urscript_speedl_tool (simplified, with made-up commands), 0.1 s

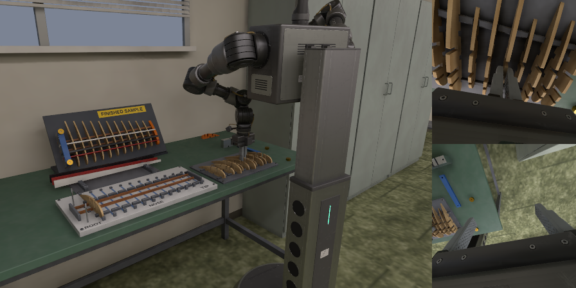R 415 244 1857, 0 100 0, 78 0 63, 110. L 131 517 1453, 0 100 0, 77 0 64, 5. Base. Camera 1383, 0 29 96, 100 0 0

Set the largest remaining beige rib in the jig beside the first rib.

right: speedl(in_tool([0.000, 0.000, 0.000, 0.00, 0.00, 0.00]), a=5)
right: rq_move(0)
left: speedl(in_tool([0.002, 0.001, -0.032, 0.00, 0.00, 0.00]), a=5)
left: rq_move(255)
set_base([0.000, 0.000, 0.00])
